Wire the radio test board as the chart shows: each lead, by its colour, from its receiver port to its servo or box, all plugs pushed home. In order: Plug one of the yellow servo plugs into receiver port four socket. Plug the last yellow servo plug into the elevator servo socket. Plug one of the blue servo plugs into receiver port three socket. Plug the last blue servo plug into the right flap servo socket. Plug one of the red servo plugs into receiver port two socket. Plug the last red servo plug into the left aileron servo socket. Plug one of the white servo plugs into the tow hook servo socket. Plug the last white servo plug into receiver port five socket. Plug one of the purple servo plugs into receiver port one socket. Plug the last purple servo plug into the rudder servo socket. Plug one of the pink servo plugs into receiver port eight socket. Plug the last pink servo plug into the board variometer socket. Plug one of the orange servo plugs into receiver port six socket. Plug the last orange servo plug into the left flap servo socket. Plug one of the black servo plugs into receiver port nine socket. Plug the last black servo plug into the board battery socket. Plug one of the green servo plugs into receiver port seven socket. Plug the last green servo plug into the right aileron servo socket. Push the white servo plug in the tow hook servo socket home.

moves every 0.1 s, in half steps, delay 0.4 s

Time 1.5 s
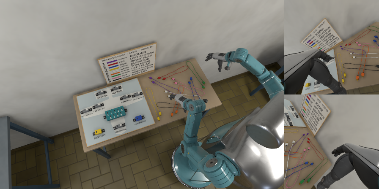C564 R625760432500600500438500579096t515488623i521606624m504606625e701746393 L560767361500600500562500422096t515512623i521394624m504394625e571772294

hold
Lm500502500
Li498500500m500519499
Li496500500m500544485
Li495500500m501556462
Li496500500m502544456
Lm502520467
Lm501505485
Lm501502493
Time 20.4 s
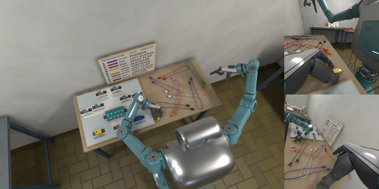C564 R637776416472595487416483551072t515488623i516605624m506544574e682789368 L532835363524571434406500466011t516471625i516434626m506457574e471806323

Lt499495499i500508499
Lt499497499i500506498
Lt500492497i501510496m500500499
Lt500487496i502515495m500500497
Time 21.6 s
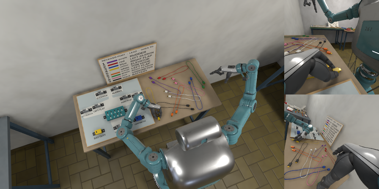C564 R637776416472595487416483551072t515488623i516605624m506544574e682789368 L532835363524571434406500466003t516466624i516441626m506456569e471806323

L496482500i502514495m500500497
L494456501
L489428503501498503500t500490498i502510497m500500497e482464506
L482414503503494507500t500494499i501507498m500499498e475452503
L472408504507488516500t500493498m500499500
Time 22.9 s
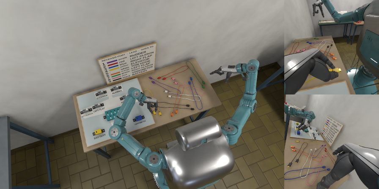C564 R637776416472595487416483551072t515488623i516605624m506544574e682789368 L519803365517583446416484449004t515467625i516441626m506455564e459784320

L454472506514478527500
L454478506513478529500m500500502
L454482506513480529500e490466482
L455484507514480527500
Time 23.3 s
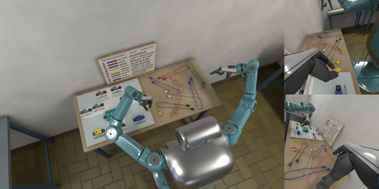C564 R637776416472595487416483551072t515488623i516605624m506544574e682789368 L509795367507590456430473434004t516467624i516441626m507455563e456776317

L455486507514478527500
L455490507513478529500
L453494508513478529500
L453496508514480527500
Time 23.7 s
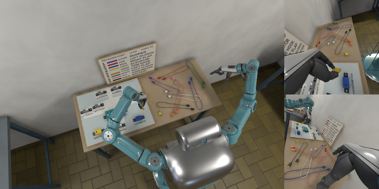C564 R637776416472595487416483551072t515488623i516605624m506544574e682789368 L498791369494594466448468421004t516467624i516440626m507455565e453769313

L453500508514480527500
L455504507511478528500
L457506509511478528500
L455510507514480527500
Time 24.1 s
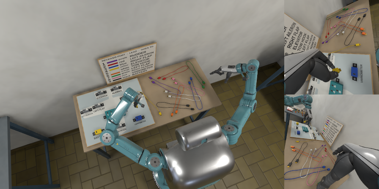C564 R637776416472595487416483551072t515488623i516605624m506544574e682789368 L488789372480594473469468411004t516467624i516440626m507455565e452766310

L454514509514480527500
L454518509513478529500
L457522509513478529500
L457528509514480527500
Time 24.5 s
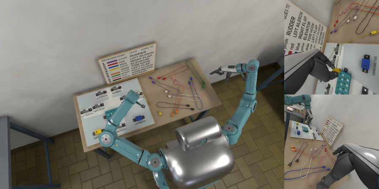C564 R637776416472595487416483551072t515488623i516605624m506544574e682789368 L477789374465591477490472405004t516467624i516440626m507455565e451765308

L457536509514480527500
L457546509513478529500
L460556508513478529500e499520502
L464566508511482524500t502492498i501508498
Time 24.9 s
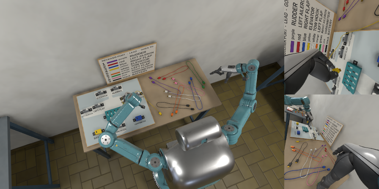C564 R637776416472595487416483551072t515488623i516605624m506544574e682789368 L467793376450584479510482402004t516467624i516440626m507455565e450767307

L470572507508488517500t502493498
L481566504505494510500
L490552501502498504500t501493498
L496538500t500493498
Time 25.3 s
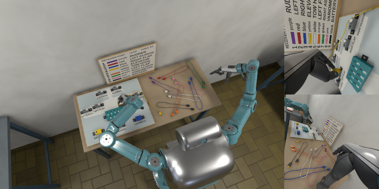C564 R637776416472595487416483551072t515488623i516605624m506544574e682789368 L458804378437575478528495404004t516467624i516440626m507455565e450772308

L498530499
L500518500
hold
hold
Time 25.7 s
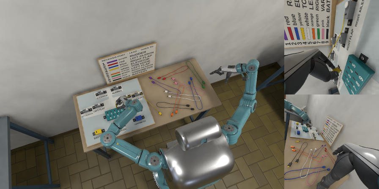C564 R637776416472595487416483551072t515488623i516605624m506544574e682789368 L454816378434571477533500405004t517467624i516440626m507455565e450778307

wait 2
L508508503499502502500
L517516503500502504500
L515518502
L504514500
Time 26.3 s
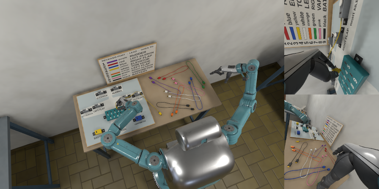C564 R637776416472595487416483551072t515488623i516605624m506544574e682789368 L454820378434571478532500405004t516467624i516440626m507455565e450779307

hold
hold
hold
L500502500
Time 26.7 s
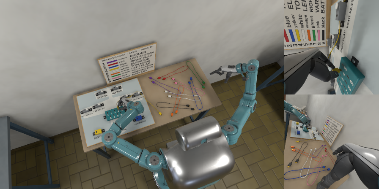C564 R637776416472595487416483551072t515488623i516605624m506544574e682789368 L456822379432570478531501405004t516467624i516440626m507455565e451781309

hold
hold
hold
hold
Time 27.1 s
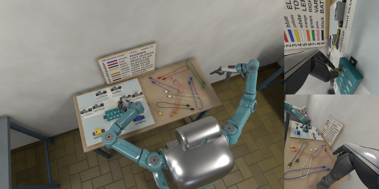C564 R637776416472595487416483551072t515488623i516605624m506544574e682789368 L456823379432570478531501405004t516467624i516440626m507455565e451781309

L496498500t501492498i501508497m500501501
L491496499t501491498i501510497m500501500
L491496499t501492498i501508497m500500499
L493498500t501493498i501507498
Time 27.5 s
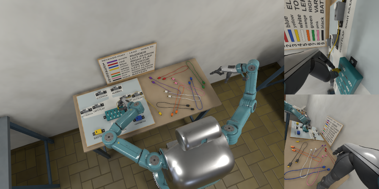C564 R637776416472595487416483551072t515488623i516605624m506544574e682789368 L456823379432570478531501405004t516467624i516440626m507455565e451781309

L497502501
L498504499498498499500
L500504500494498499500
L499504502490496496500
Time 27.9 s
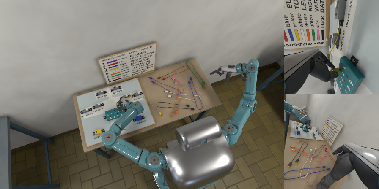C564 R636776416472595487416483551072t515488623i516605624m506544574e682789368 L455822379432570478531501405004t516467625i516441626m507456565e451781308

L500504500503494502500e501496503
L500504500519494507500
L501504498516496505500t500492498i501508497m500500501
L500504500504498500500t501491498i502510497m499500500
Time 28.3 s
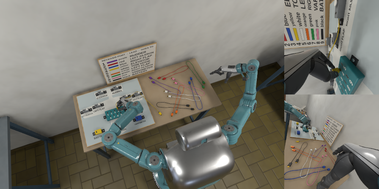C564 R637776416472595487416483551072t515488623i516605624m506544574e682789368 L454823379433570475533498405004t516467624i515440626m507455564e452781309

L499504502494500499500t502489497i502511497m500500499
L500504500489502495500t502488496i502512496
L500504500490502496500t503487496i502513496
Lt502486496i502514495m500500499
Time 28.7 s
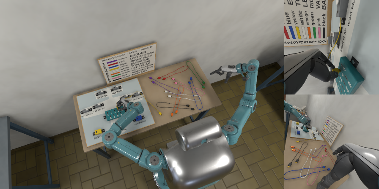C564 R637776416472595487416483551072t515488623i516605624m506544574e682789368 L454823379432570478536506407004t515467624i516441626m507455565e452781309

hold
hold
L498506499498494496500t503482494i503518493
L497508498499486494500t503481493i503519492
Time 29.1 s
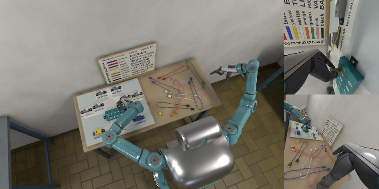C564 R637776416472595487416483551072t515488623i516605624m506544574e682789368 L454823379433570475535500406003t516466624i516441626m507455564e452780310

L498508499507484500500
L498510499516484505500
L499512497516496505500
L500512496510508504500
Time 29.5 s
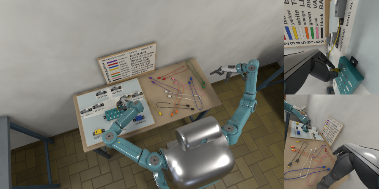C564 R637776416472595487416483551072t515488623i516605624m506544574e682789368 L454824379435571472538499408003t515466624i516441626m507455563e453781311

L500512496496516500500
L498512496484518495500
L497510498485508493500
L497510498493496496500
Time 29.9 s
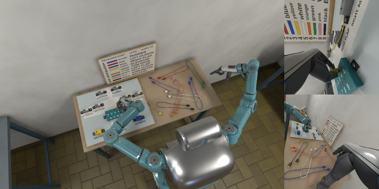C564 R637776416472595487416483551072t515488623i516605624m506544574e682789368 L455824379435572475544509410003t514466624i516441625m507455563e452782310

L497512498504484500500
L498510499513480506500t506482494
L498510499507490504500
L499510497497502498500
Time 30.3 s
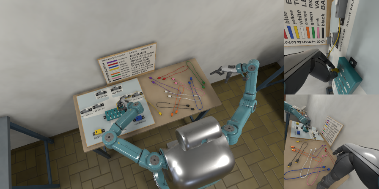C564 R637776416472595487416483551072t515488623i516605624m506544574e682789368 L455824379434572476537502407003t514466624i516441626m507455563e452782310

L498506496490512496500
L497504498490518496500e489486484
L497502498495516497500
L498502499497512498500
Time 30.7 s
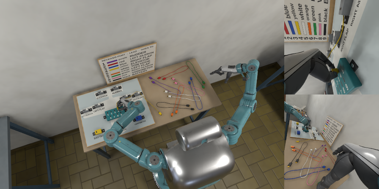C564 R637776416472595487416483551072t515488623i516605624m506544574e682789368 L455825379435571474545508411003t514466624i516441625m507455563e453783311

hold
hold
hold
L497500498504500486500t502490497i501509497
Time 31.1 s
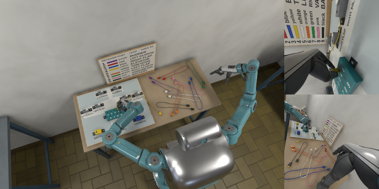C564 R637776416472595487416483551072t515488623i516605624m506544574e682789368 L454824379434571478535503406003t516466624i516441625m507455563e451781308

L494498499508500472500t500499500i500501500
L494498499511502467500t500501500i500499500
L494500499511502467500t500502500i500499500
L494500499511500467500t501502500i500498500
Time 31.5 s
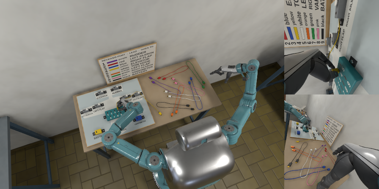C564 R637776416472595487416483551072t515488623i516605624m506544574e682789368 L454824379434572478533502406003t516466624i516441625m507455563e450780307

L494498499511500467500t501503500i500498500
L493492496511502467500t500505500i499494500m500502503
L492486495511502467500t499504500m500502505
L490484496511500467500t499502500i500497500m500501507
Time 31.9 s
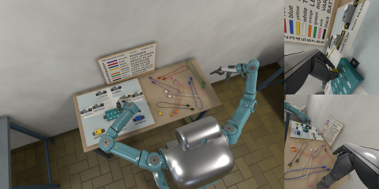C564 R637776416472595487416483551072t515488623i516605624m506544574e682789368 L454824379453587485533501406006t515468624i515439626m507455563e447780299

L492486497511500467500
L492488497511500467500m500500503
L492488497512500470500m500500502
L494490499507500481500m500500502
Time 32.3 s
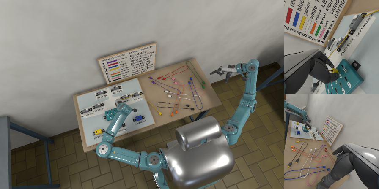C564 R637776416472595487416483551072t515488623i516605624m506544574e682789368 L453823378476597492533500405013t516473624i515434626m507457567e445779290

Lm500500502
L500500500m500500502
Lm500500502
hold
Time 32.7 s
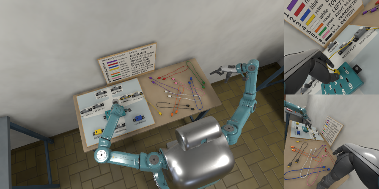C564 R637776416472595487416483551072t515488623i516605624m506544574e682789368 L453820378499600500533500405013t515473624i515434626m507457571e444778284

Lm500499501
Lt500497500i500505500
Lt500495500i500507500
L502502501t500495500i500507500
Lt500495500i501506499
Lt500495500
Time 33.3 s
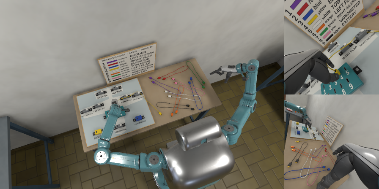C564 R637776416472595487416483551072t515488623i516605624m506544574e682789368 L453820378500600500533500405013t515473624i515434626m507457574e443778284

Lt500498499i501504499
Lt500491497i501511497m500500499
L499502502t500498499i500501499m499500500
L500506500t501491498i501506498m500500499
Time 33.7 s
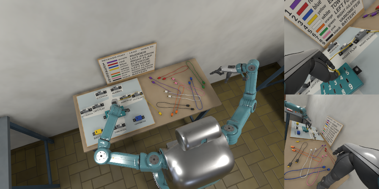C564 R637776416472595487416483551072t515488623i516605624m506544574e682789368 L453820378500600500533500405003t515467625i516442626m507456574e444778284

L500506500t501491497i501506497m500500497
L499508497t501494498i501505498
L499510497497500498500t500498499i500502499m500500497
L499514494t500498500m500500497
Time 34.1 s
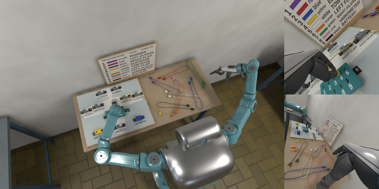C564 R637776416472595487416483551072t515488623i516605624m506544574e682789368 L453820378500600500533500405000t515463623i517447624m506456573e444778284

L499518494500500500500m500500497
L500520493503500502500m500500498
L500518496499500502500t500497499i501505499
L498518499492500497500t500496499i501506499e501494510
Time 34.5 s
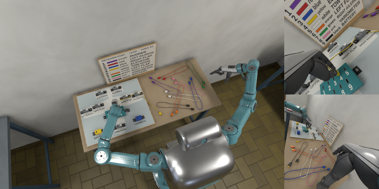C564 R637776416472595487416483551072t515488623i516605624m506544574e682789368 L453820378501600500532500405000t516461623i517446624m506456570e444779284

L498520499t500495498i501507498e500494507
L499520497498500499500t500493498i501508497m500500499e499500497
L499518494t500491497i501509497m500500497e500508493
L498512496t500493498i501507498e501506498
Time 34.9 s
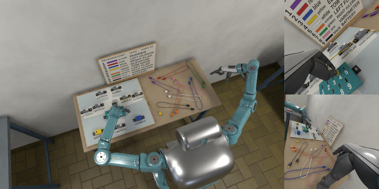C564 R637776416472595487416483551072t515488623i516605624m506544574e682789368 L453822378500600501532501405000t516460623i516445624m507456568e443778284

L499508497t500495498i501506498m500500497
L499504497t500496499i501504499m500499498
Lt500498500i501503499
L498504499t499499500i500502499m500500501
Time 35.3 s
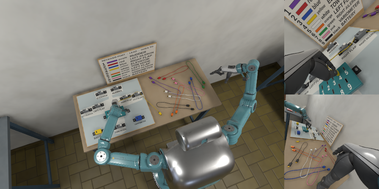C564 R637776416472595487416483551072t515488623i516605624m506544574e682789368 L453822378500600501532501405000t516461623i516446625m507456566e443778283

Li500501500m500501503
Lt499500500m500501504
Li500501500m500500502
L498502499t499503500i499497500m500500502
L498498499t499509501i499491501m500500505
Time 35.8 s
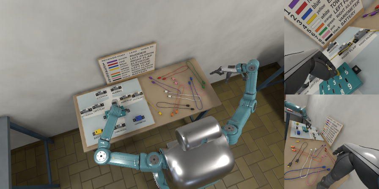C564 R637776416472595487416483551072t515488623i516605624m506544574e682789368 L453821378500600500532500405000t516461624i517446625m507455565e444778284

L498494499t500512500i499487500
L498490499i499488500m500500505
L500480500t500506500
L501468498
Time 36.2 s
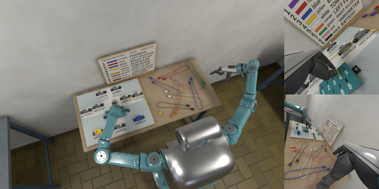C564 R637776416472595487416483551072t515488623i516605624m506544574e682789368 L453821378500600500532500405000t515463624i516445625m507456568e444778284

L509448489i500497500
L519432477
L536424468499508494500i500499500
L552424469497516486500i500501500
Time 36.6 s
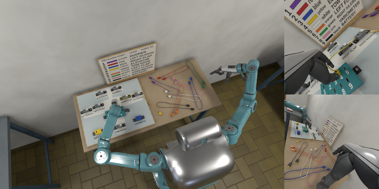C564 R637776416472595487416483551072t515488623i516605624m506544574e682789368 L453818378500600500532500405014t515474624i515433625m507456574e443777284

L561440477494522480500
L563458485493526477500
L565474491491528476500e501492517
L564484495493528474500e502494520
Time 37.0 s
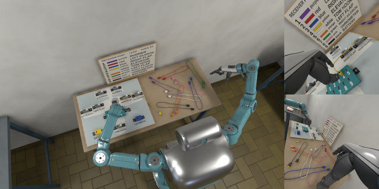C564 R637776416472595487416483551072t515488623i516605624m506544574e682789368 L458804372503600500529499404016t515474624i515431625m507456574e443773281

L564494500493528474500e502500523
L563502501493528474500
L563508501493528474500
L562512506494528475500
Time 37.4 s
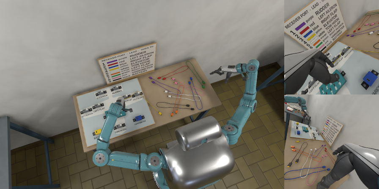C564 R637776416472595487416483551072t515488623i516605624m506544574e682789368 L471796369517598493512491401016t515474624i515432625m507456574e443771284

L561516508494528475500
L560520509493528477500
L559524511493528477500
L560528514493528474500
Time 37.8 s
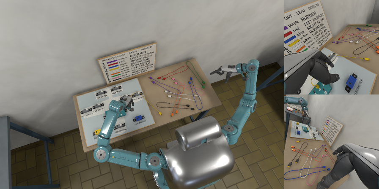C564 R637776416473595487416483551072t515488623i516605624m506544574e682789368 L487795368534592481486485402016t515474624i515432625m507456574e444773291

L560532514493526474500
L559536515494526475500
L556540516494528475500e528532550
L555544518493528477500
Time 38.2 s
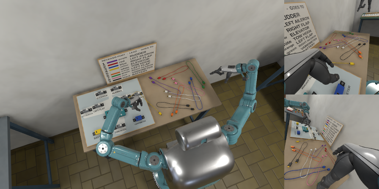C564 R637776416473595487416483551072t515488623i516605624m506544574e682789368 L501800370544584468463485409016t515474624i515432625m507456574e447779300

L553550521493528477500
L551558525493528477500
L546566529493526477500
L540572530495524478500
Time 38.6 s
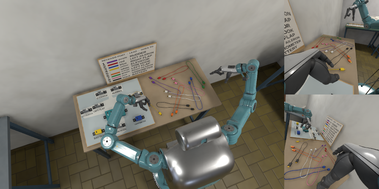C564 R637776416473595487416483551072t515488623i516605624m506544574e682789368 L513807373551573454442489419016t515474624i515432625m507456574e453786311

L527568529495516485500
L513556525497508493500
L503532514
hold
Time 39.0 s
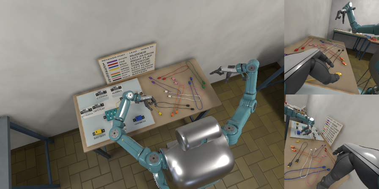C564 R637776416473595487416483551072t515488623i516605624m506544574e682789368 L524820377552561440426497433015t515474624i515432625m507456574e466797324

L498502499502500501500
hold
hold
hold
